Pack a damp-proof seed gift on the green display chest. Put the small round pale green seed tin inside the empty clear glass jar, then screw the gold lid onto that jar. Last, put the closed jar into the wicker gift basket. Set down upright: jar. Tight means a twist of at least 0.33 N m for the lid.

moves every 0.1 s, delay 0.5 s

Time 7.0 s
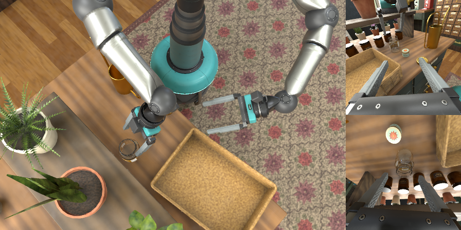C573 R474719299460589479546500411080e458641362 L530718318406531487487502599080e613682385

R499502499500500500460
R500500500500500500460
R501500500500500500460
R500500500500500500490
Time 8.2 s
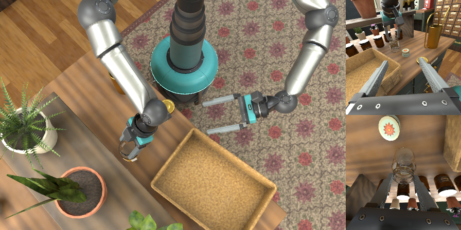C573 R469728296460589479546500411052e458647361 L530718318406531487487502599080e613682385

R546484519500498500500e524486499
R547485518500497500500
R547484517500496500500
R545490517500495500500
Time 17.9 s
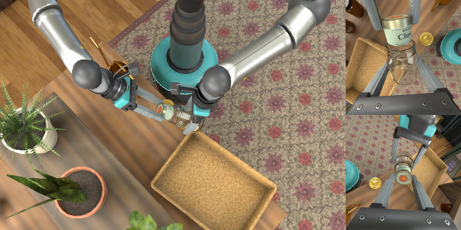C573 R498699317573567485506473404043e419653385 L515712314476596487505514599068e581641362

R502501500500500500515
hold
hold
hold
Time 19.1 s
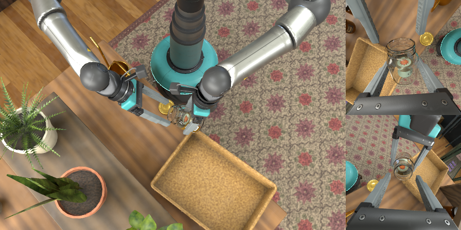C573 R500700317573567485506472404070e421654383 L515712314475596487505514599068e582641362

R504492517497470512500e524483481 L497502500502498520500
R504495517496470512500 L497502501501498520500
R505498516495470512500 L497501500501498520500
R507502515494470511500 L497502500502499520500
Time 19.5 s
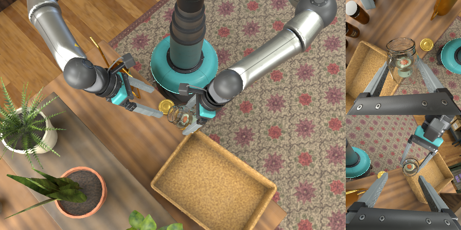C573 R494692323566575504536473411080e422650382 L514713314459590488501514599068e588646363

R507506515492470509500 L498502499502499520500
R507510514491471508500 L498501499501498520500
R507515512491471508500 L499501500501498520500
R506524509490471507500 L499501500501498519500
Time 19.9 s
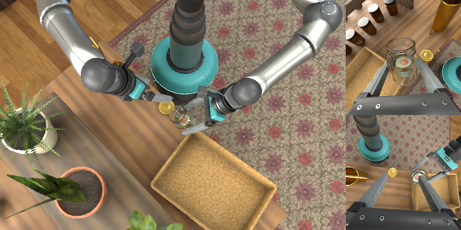C573 R495689331544586525575479437080e432644374 L513714314434575488495511599068e598657367

R503534506489471506500e505507496 L499501499501498517500
R501543502490473503500e502511497 L499500500501499513500
R500549499491476501500 L500500500501499508500
R499552497491477500500 L500500500
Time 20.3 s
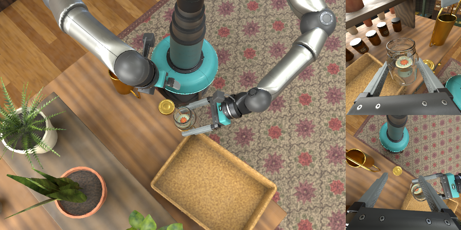C573 R498692337520594528597485478080e439641370 L512715314416552488490506599069e603671372

R498551497490478500500 L499500501500500501500
R499549497490479500500
R500545498492481501500
R500533499494485501500
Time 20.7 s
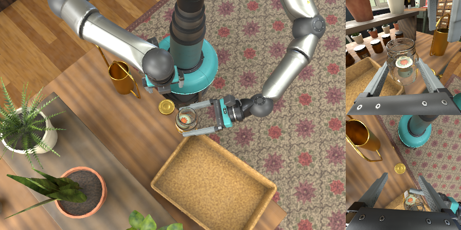C573 R499708339504598518597492521080e442644367 L512716313406532487487502599069e603683377

R500520499496491500500
R499509499498496499500
hold
hold
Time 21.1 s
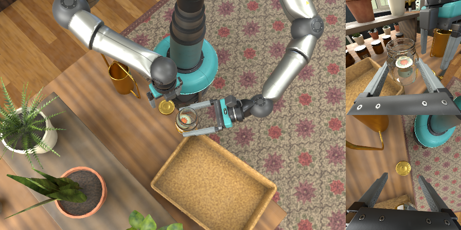C573 R499729338500600505585497552080e441654367 L512716313406531487487502599069e603685378

hold
R501509501
R501519501
R501524501
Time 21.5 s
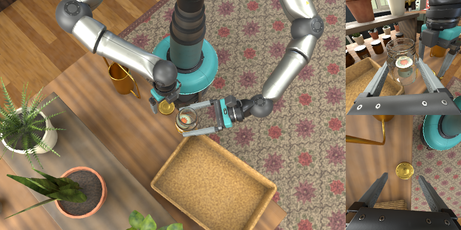C573 R499737337500600500578500562080e441658367 L512716313406531487487502599069e603685378

R501523501
R501519501
R501513501499500500460 L500499500
R501506500499500500460
R501502500500500500460
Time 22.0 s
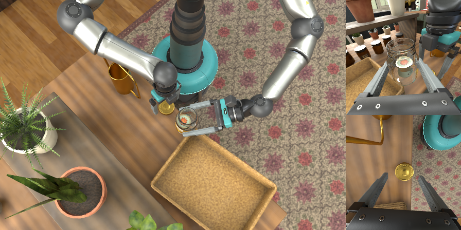C573 R499741337500600500578499562080e441661367 L512716313406531487487502599069e603685378

R500500500500500500460
R500500501500500500460
R499500500500500500490
R500498500500500500490e502495498
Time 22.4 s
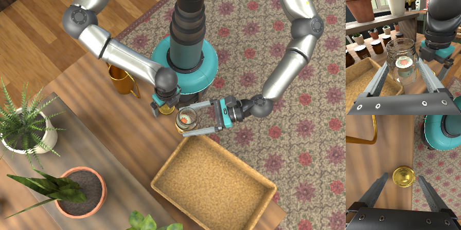C573 R500749338500600500578500562079e443665367 L512716313406531487487502599069e603685378

R500487500500500500490
R501473500500501500500
R500459500
R501450500500502500500
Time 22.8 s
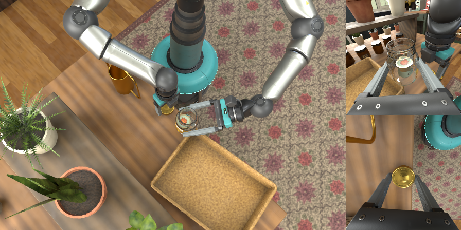C573 R500749338500600500578500562058e443665367 L512716313406531487487502599069e603685378

R501446499501503500500
R502445498501504500500
R503446497500505500500
R503446497500505500500
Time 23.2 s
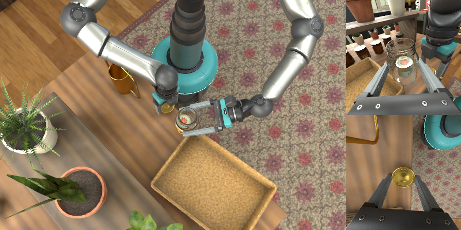C573 R500744338500600500579500562058e442661367 L511716313406531487487502599069e603685378

R503447496501505500500
R505448493501505500500
R511455484500505501500e519476496
R516463475500505501500e529479492
